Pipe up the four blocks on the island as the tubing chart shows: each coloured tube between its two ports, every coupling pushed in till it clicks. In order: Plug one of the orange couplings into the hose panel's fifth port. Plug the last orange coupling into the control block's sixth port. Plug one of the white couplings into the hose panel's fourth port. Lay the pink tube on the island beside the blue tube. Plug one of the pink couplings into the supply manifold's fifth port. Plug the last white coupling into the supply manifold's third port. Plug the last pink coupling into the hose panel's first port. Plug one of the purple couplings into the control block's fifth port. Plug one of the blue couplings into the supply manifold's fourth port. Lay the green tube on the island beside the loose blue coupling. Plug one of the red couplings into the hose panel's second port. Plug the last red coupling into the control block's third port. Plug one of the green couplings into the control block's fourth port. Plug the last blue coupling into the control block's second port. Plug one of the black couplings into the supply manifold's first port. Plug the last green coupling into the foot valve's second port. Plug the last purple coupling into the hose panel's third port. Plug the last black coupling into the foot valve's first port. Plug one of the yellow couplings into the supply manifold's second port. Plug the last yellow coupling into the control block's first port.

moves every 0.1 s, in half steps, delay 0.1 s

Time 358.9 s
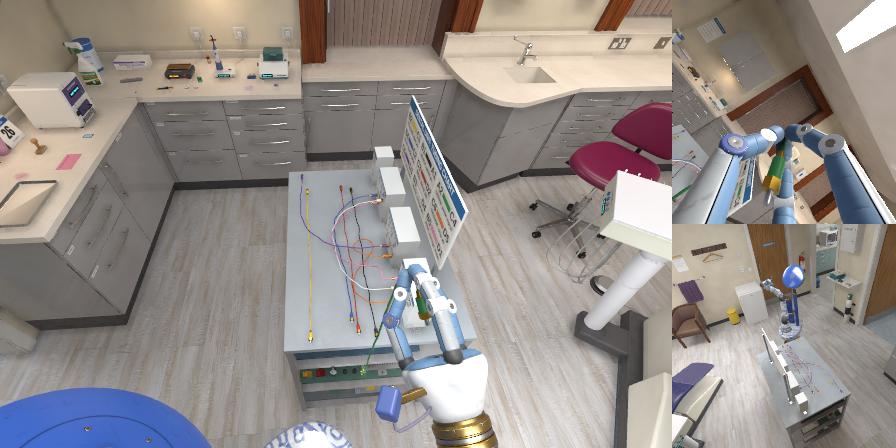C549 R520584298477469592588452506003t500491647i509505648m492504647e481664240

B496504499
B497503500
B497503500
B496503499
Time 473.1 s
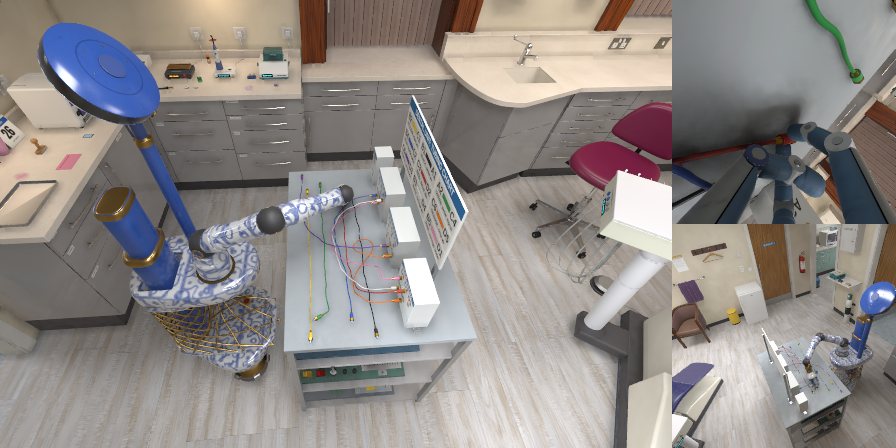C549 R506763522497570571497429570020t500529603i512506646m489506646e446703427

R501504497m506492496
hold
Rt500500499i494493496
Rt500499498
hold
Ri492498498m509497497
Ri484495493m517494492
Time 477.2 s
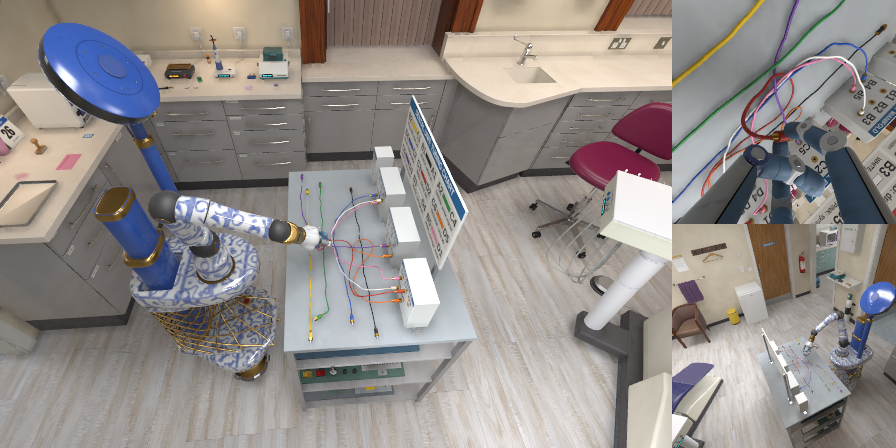C549 R493742435561571536561429536018t500529603i512502647m490501646e378668408

R575472472500532500500
R582474480499534498500
R585476492497534499500
R586476498497534499500
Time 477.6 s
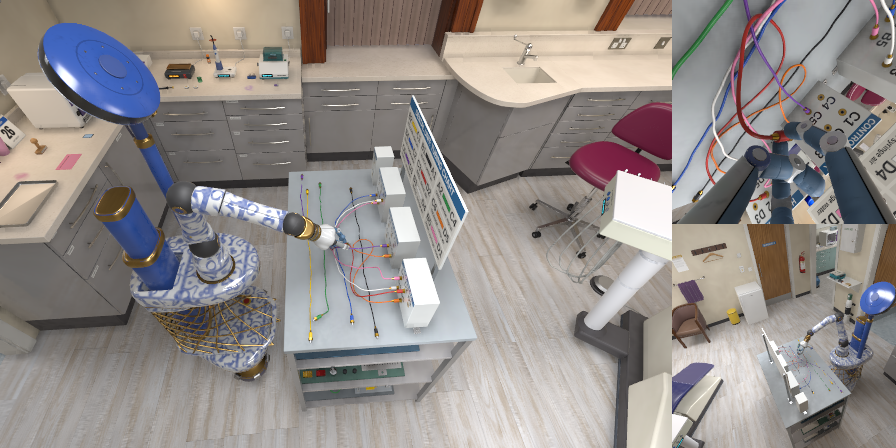C549 R510736429567571521568430521018t500529603i512502647m490501646e389667417

R588476497499534498500
R588476497499530498500
R585480496497518499500
R583484497
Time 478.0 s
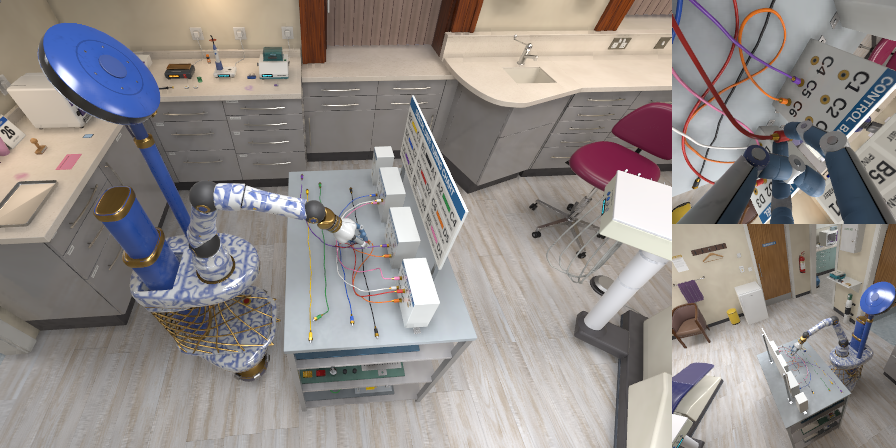C549 R528730428570571507571430506018t500529603i512502647m490501646e403670421

R574496497
R560506499
R532508502
R512504501
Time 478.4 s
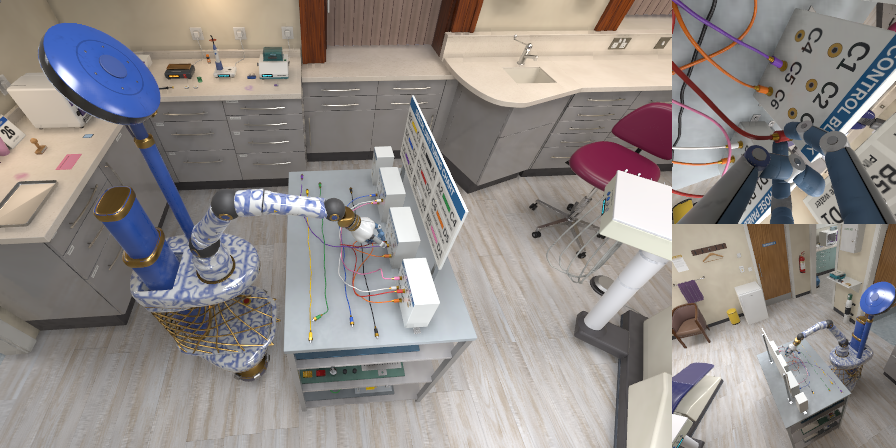C549 R543730428570571505571430505018t500529603i512502647m490501646e417677420

R501500502
hold
Rt500500499i491499496m509499495
Ri482496489m516497490
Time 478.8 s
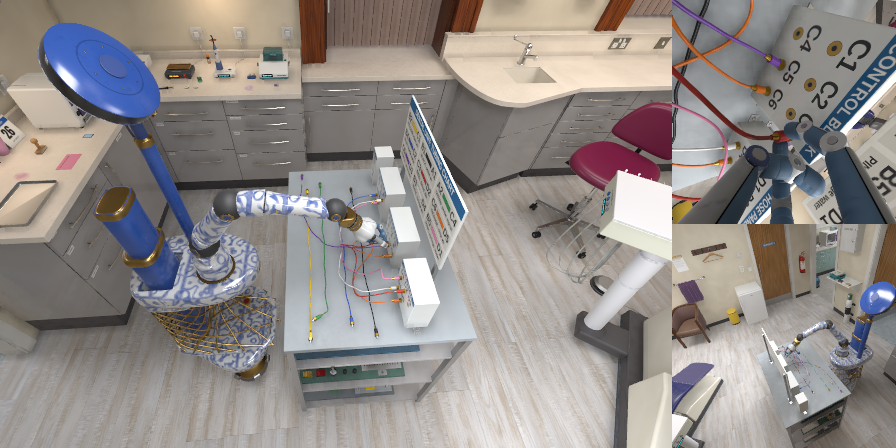C549 R543730428570571505571429505018t500529603i512502647m490501646e418677420

hold
Rt500500501i483496490
Ri484498491m517499491
hold
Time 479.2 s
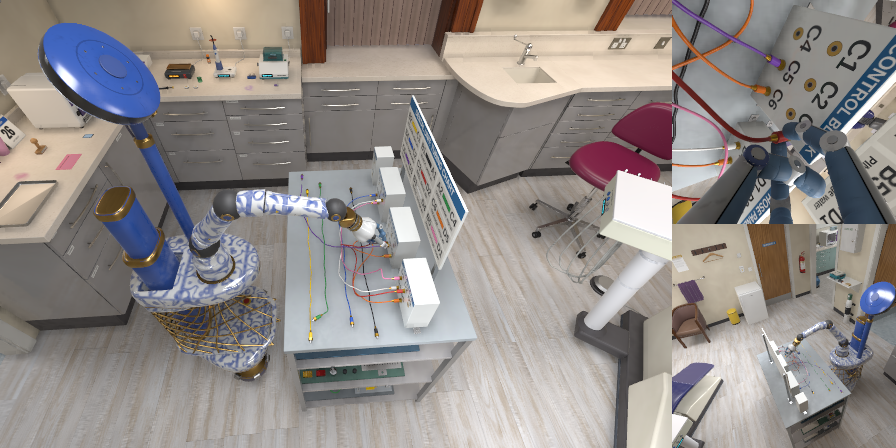C549 R543730428571571505571429505018t500529603i511500645m489499645e418677420

hold
hold
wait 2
R503518505502496495500t500499499
R504538509502490490500
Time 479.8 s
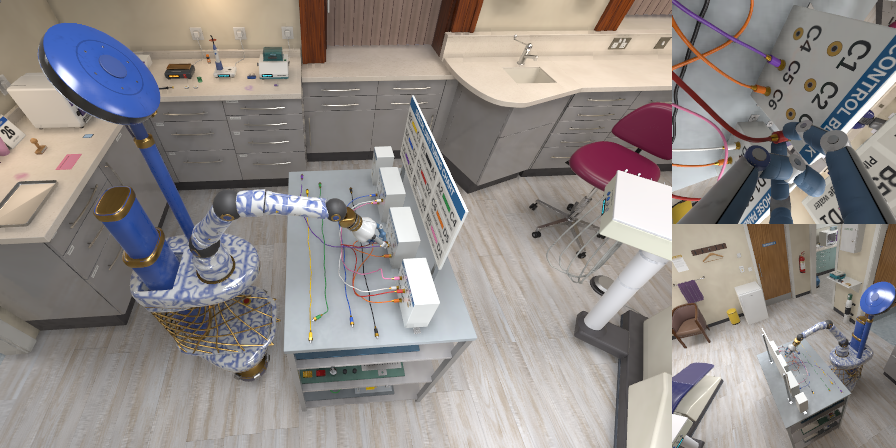C549 R543730428571570505570429505018t500529603i511501645m489499645e418677419

R509540509500490491500
R512530507
R514516506501498497500
R517506503
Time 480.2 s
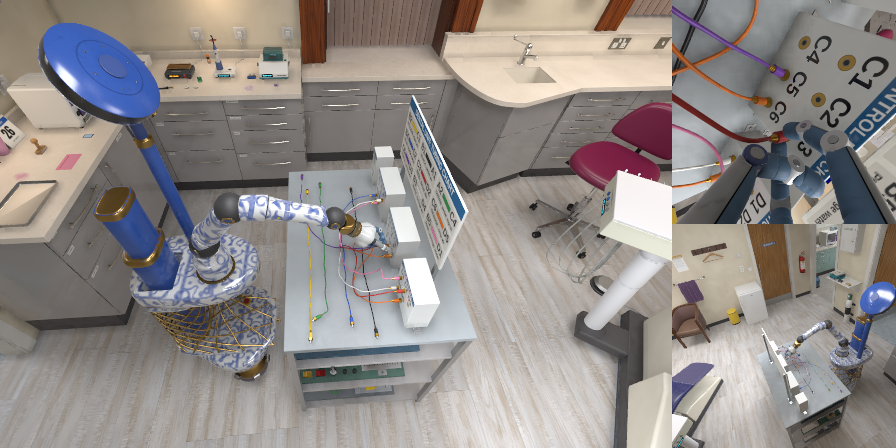C549 R545737430574567509566426509017t500528602i511501645m489499645e419679418

R523500502
R530498503
R522500500
hold
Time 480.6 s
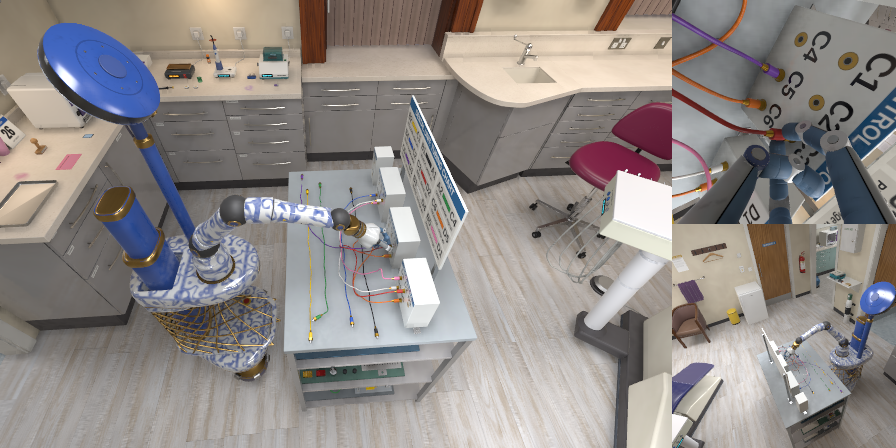C549 R550738431574567510566426509018t500528602i511498644m490494643e424682418

hold
R495502498498502501500t500500498
R481498498499504503500t500500499i488501495m514504495
R471488494500506504500i488499494m514502494
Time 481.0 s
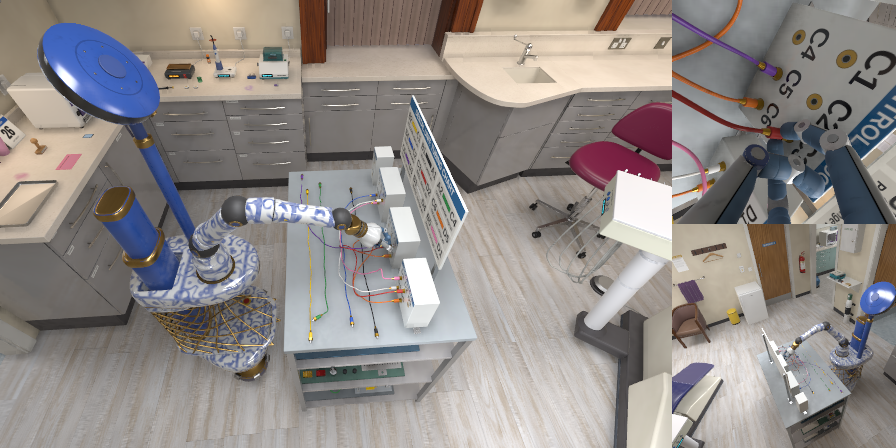C549 R549738431574567509567426509017t500528601i511500644m490496644e423681418

R469474491501506506500t500500501i488497494m514500493
R477464489499506507500t500500502i488496494
R486462489499506507500t500500501
R492472493
